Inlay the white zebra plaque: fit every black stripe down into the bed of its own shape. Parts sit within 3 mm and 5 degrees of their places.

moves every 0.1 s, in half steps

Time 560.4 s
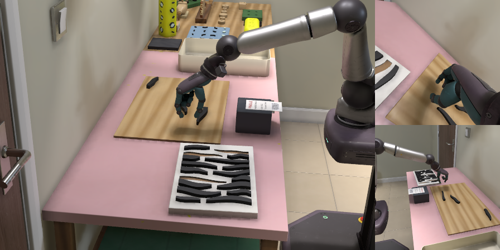C525 R503676644500600500400500499016t515525624i515569625m506543574r490540566l479539559e614595639

R492504647500488500500i500498500e464482579
R492506647500490500500t500503500i500498500
R492510647500490502500t500501500
R491512645500490502500t500504499i500497499
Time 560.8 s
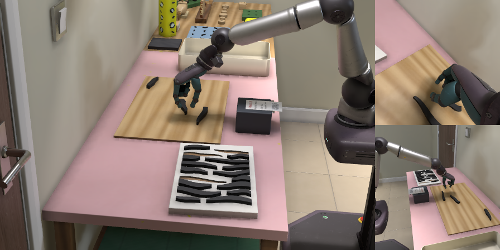C525 R501677666501600500400501493013t515527624i515567625m506543574r490541566l479539560e608593651

R493516634500490502500t500499500i499500500
R493518617500490500500
R496522590500492500500i500501501
R498522565
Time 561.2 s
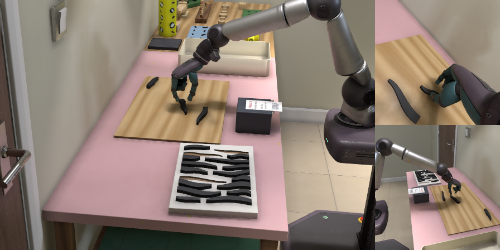C525 R499680685500600500401500488013t515527624i515568625m506543574r490541566l479539560e601593662

R501518537e479510516
R501512520
hold
hold
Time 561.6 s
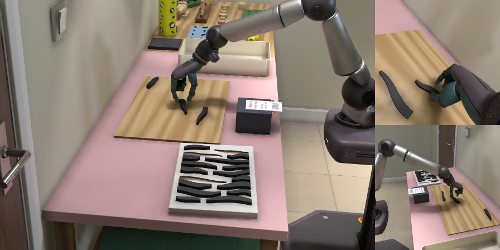C525 R499682690500600500401500487014t515526624i515568626m506543574r490541566l479539560e599595664

hold
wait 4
R502506501
R504514501
R504522501
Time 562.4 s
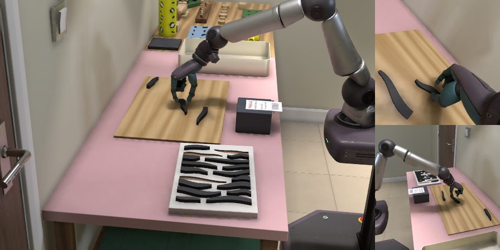C525 R499683690500600500401500487014t515526624i515568626m506543574r490541566l479539560e599595664

R504522501
R502518501
R502514501t500505500i500494500
hold
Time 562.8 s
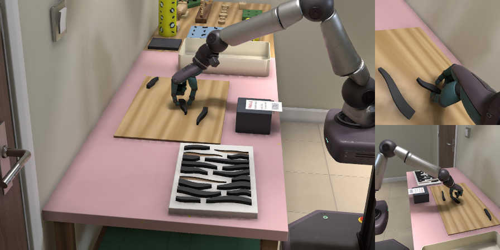C525 R499686690500600500401500487012t515527624i515566626m506543574r490541566l479539560e598595664

R502506501t500505500i500494500
Rt500504500i501494500
Rt500504500i500497500
Rt500503499i501495498
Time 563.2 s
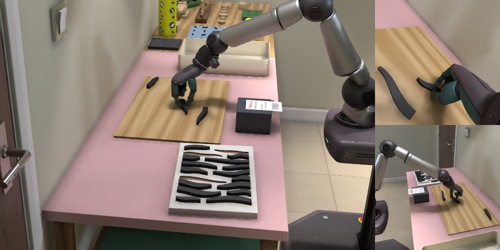C525 R499687690500600500401500487005t515531625i516561626m506543574r490541566l479539560e598595665

Rt500507498i501491497m500500497r500500497l501501498
Rt500508497i501491497
Rt501509497i501491497m500500497r500500497l501500497
R502496500m500500497r500500497l501500497
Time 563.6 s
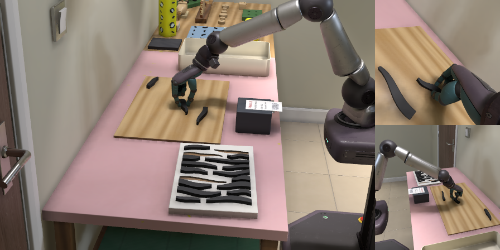C525 R499687690500600500401500487005t515532624i516560625m506543571r490541563l479539557e597595665

R500482500m500500497
R501466496500498500500m500500497r500500497l500500498
R504452476500490500500m500500497r500500497l500500498
R509448452500478500500
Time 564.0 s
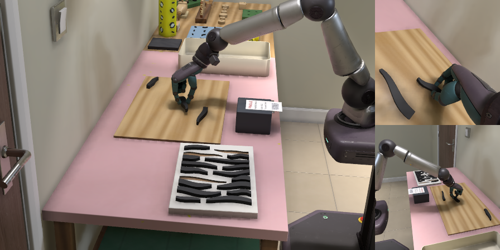C525 R499684689500600500401500486005t515532624i516560625m507544567r490540560l479539554e599595664

R511454423500466500500m500500497r500501497l500501498
R515466403500458500500
R515476389500452500500e520490491
R516482385498450500500m500501498r500501499l500501499e516492490
